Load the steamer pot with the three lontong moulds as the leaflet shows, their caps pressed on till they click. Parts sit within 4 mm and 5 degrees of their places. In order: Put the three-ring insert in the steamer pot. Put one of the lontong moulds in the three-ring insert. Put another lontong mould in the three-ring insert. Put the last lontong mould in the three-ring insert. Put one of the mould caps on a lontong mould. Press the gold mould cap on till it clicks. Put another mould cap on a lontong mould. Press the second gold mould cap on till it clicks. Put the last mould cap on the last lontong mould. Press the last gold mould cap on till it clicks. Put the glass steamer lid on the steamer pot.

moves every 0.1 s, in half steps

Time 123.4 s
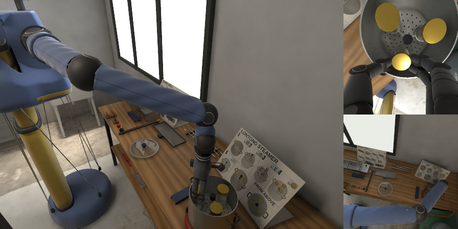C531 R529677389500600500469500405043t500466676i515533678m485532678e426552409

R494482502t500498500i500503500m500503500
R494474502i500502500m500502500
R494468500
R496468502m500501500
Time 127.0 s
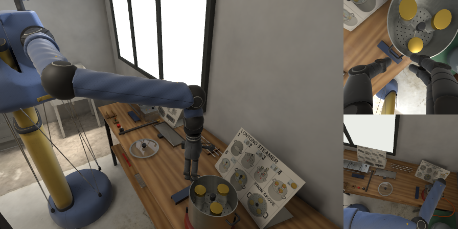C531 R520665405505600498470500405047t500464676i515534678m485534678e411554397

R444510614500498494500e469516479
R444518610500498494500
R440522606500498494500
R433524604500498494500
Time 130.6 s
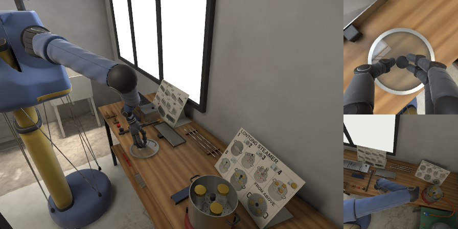C531 R449718515535593491477500403026t500476676i515523678m485526678e448569437

Rt500505500i500501500m500501500e489508484
R498500502t500501500i500499500m500499500
Rt500507497i500493498m500492498
Rt500513494i500486495m500486496
Rt500518492i500483494m500484495
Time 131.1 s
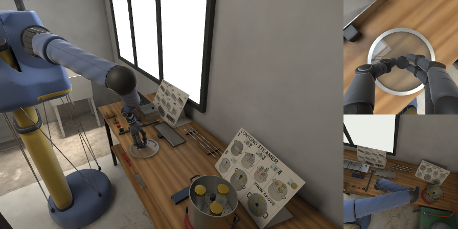C531 R449718515535593492477500403022t500479676i515522678m485525678e447571436

Rt500517493i500485495
R496480500t500511496i500490497m500489497
R498452498
R513428480t500512496i500489497
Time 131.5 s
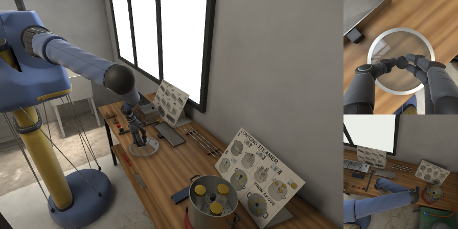C531 R450712514534594492477500403022t500479676i515522678m485525678e445569434

R530416455t500515494i500487496m500487496
R544422429t500517493i500486495m500486495
R555432418t500518493i500486495m500485496
R559438412
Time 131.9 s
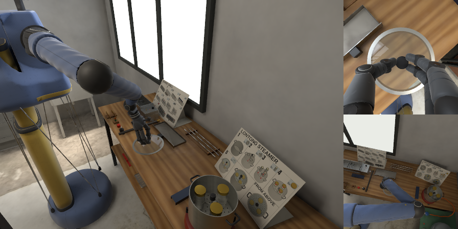C531 R461696498534594492477500403022t500479676i515521678m485525678e431558414

R559440414500502498500m500485495
R559440416
R559440412e412478433
R557438412e418484439
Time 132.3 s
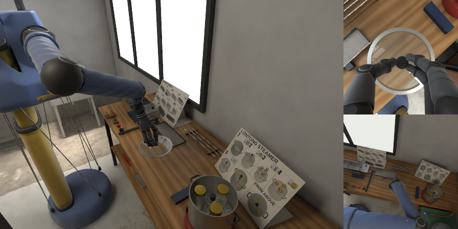C531 R475684478534594492476501403022t500479676i515521678m485525678e412552397

R557438412e424490451
R557440412e433494464
R559440412500502498500e445496468
R559440412
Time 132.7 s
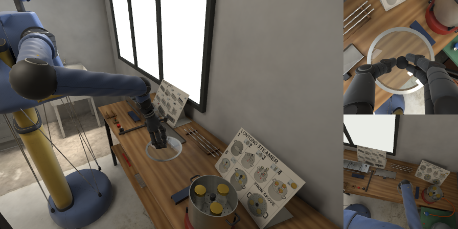C531 R488672458534594492475501403022t500479676i515521678m485525678e397549387

R557438412498502500500e459502479
R559436412
R563442408498502498500
R561452406e484502491
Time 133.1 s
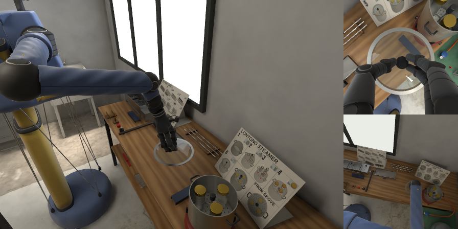C531 R502659438534594492474501403022t500479676i515521678m485524678e389549384

R561458406e492504496
R563468404498502498500e504502500
R563480404e514502506
R565488404e524502511
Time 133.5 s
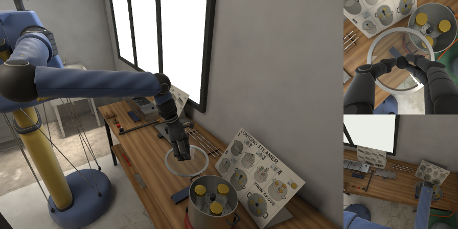C531 R517655416534594492474501404022t500479676i515521678m485524678e389549383

R565492402498502498500e532498515
R565494402e539500519
R565494400498502498500e545500524
R561494406e553502528
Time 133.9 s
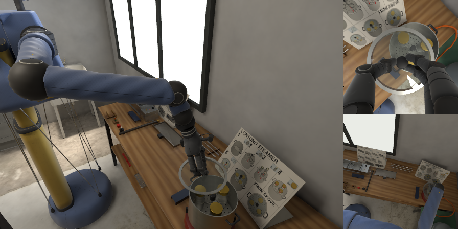C531 R533655394534594492473501404022t500479676i515521678m485525678e396549387

R557494412e559500530
R542506433e553502530
R523522465e541506525
R506520486
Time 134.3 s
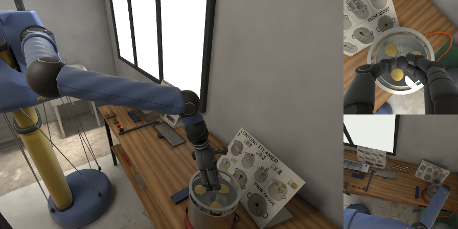C531 R541659382534594491473501404022t500479676i515521678m485524678e405550392

hold
hold
R496494504
hold
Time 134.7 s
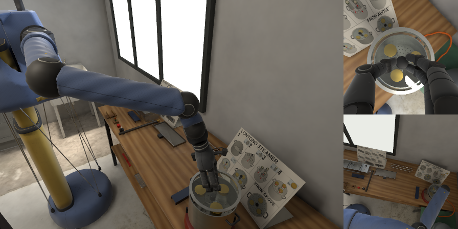C531 R541659382535593491472501404022t500479676i515521678m485524678e405550392

hold
hold
R496496500
hold
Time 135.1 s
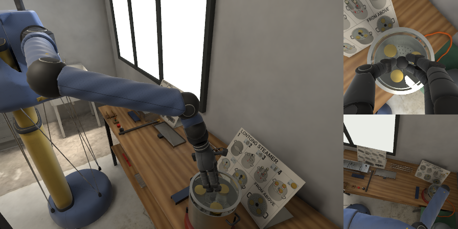C531 R542659382535593491472501404022t500479676i515521678m485524678e405550392

R496494502
hold
hold
R496500502500502496500
R494506502500502494500
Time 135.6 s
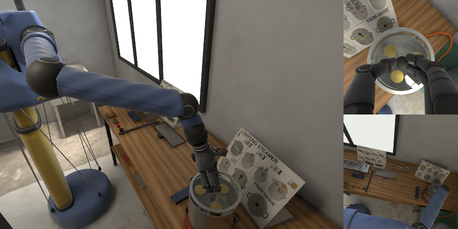C531 R542660382536593490472501404022t500479676i515521678m485524678e404550392

R492510500
R494512502
R496512504
R496510502
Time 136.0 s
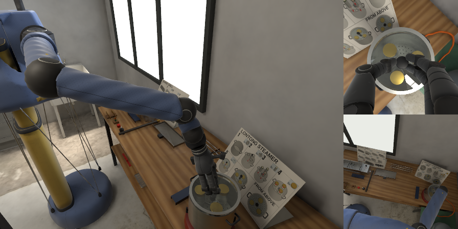C531 R541664382537593490472501404022t500479676i515521678m485524678e404550392

R492506500
R490502500
R492500500500500504500
R496502502500498508500
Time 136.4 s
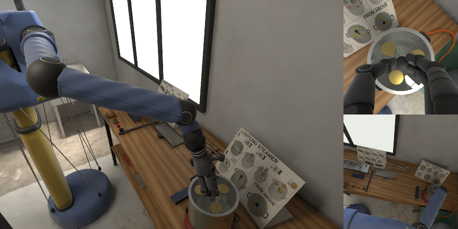C531 R540666382535593491472501404022t500479676i515521678m485524678e405550392

R502504504498500508500
R502504502498500508500
R500500502
hold
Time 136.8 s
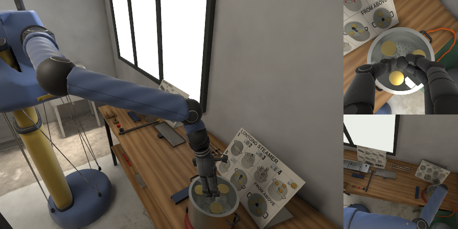C531 R541668382531595490472499404022t500479676i515521678m485524678e410550395

hold
R494498500t500509497i500493498m500492498
Rt500500499i500499500m500499500
R496496502t500498500i500501500m500501500
Rt500498500i500503500m500503500
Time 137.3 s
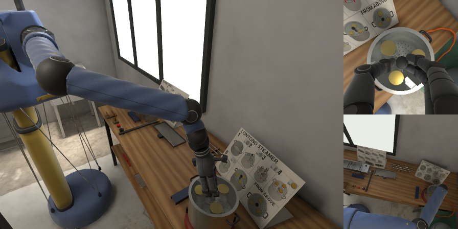C531 R541667382531595490472498404025t500476676i515523678m485526678e410550396

R498496502t500497500i500504500m500504500
Rt500493500i500507500m500506500
R496494500
Ri500503500m500501500
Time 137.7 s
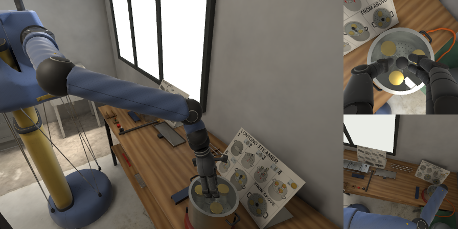C531 R541667382531595490472498404038t500470676i515529678m485531678e410550396

hold
Rm500498500
hold
R494496500
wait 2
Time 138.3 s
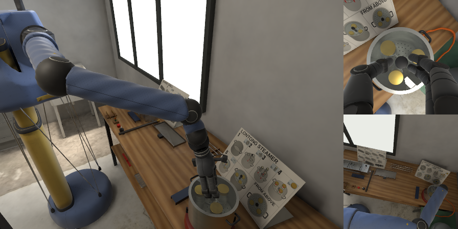C531 R541667382531595490472498404038t500469676i515529678m485530678e409550395

R496494502
hold
R496482502t500491501i500509500m500509500
R496460502t500482501i500517500m500517500
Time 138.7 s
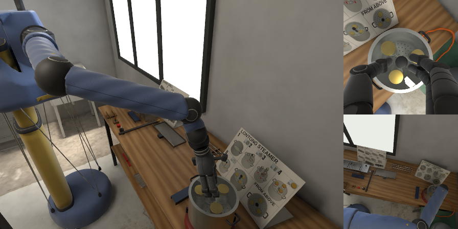C531 R541666382531595490472498404040t500468676i515531678m485531678e409550395

R492436508500500496500t500476501i500524500m500524500
R483416519498500488500t500481500i500519500m500519500e457498473
R477412531497500478500e429502460
R471420539495500474500e419504457
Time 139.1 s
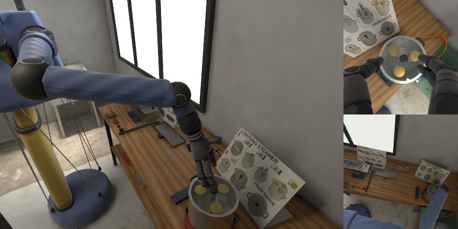C531 R538648386542590487472499404088t500444677i515554679m485555678e396549387

R473436537495500476500
R481456529497498480500
R491478518498498488500
R496490508
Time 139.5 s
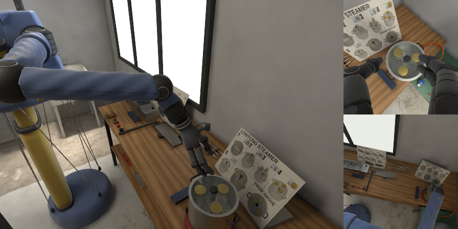C531 R535640391552584485473500404090t500443677i515555678m485555678e384549381

hold
hold
hold
hold
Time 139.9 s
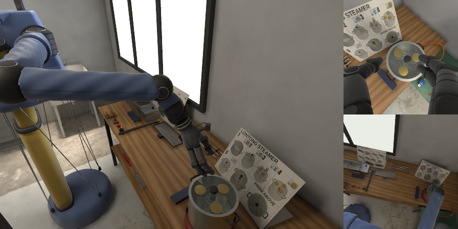C531 R535640391552584485473500404090t500443677i515555678m485555678e383549381

hold
hold
hold
hold
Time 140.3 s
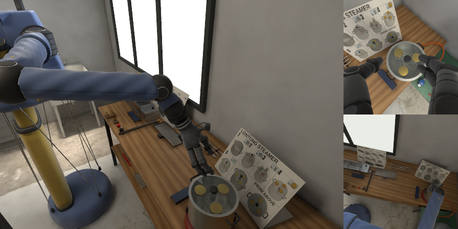C531 R535640391552584486473500404090t500443677i515555678m485555678e383549381

hold
hold
hold
hold
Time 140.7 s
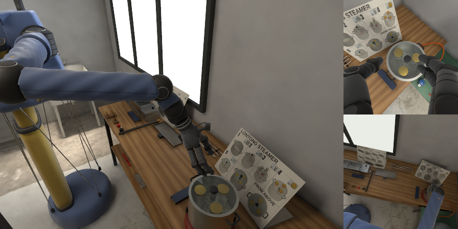C531 R535640391552584486473500404090t500443677i515555678m485555678e383549381

done
